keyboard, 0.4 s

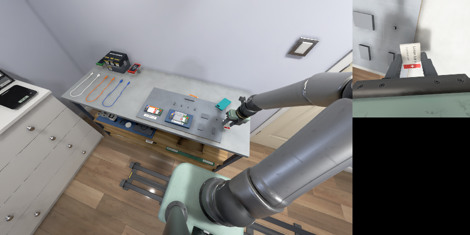R 313 646 361, -22 97 6, 97 22 -7, 39. Base. Camera 707, 0 85 53, 100 0 0

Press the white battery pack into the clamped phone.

> a76 r9 w16 q19 l3 x10
